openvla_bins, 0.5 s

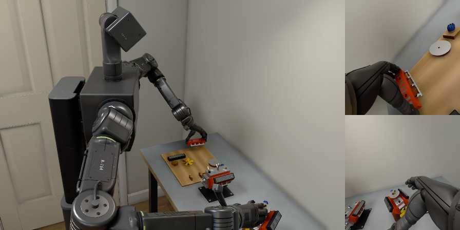R 201 270 944, -3 15 99, 100 0 3, 81, tips 12 -21 97, 17 101 98, 3 101 98, -11 101 96, -23 96 79. L 122 137 1667, -7 87 48, -95 9 -30, 81, tips 13 13 102, 17 -93 103, 3 -92 104, -10 -86 102, -24 -85 88. Base. Camera 940, 2 -89 -45

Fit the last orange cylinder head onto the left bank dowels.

128 128 128 128 128 128 255 128 128 128 128 128 128 128 128 128 128 128 128 128 128 128 134 134 94 136 191 214 245 128 128 128 128 128 128 128 128 128 128 128 128 128 128 128 128 128 128
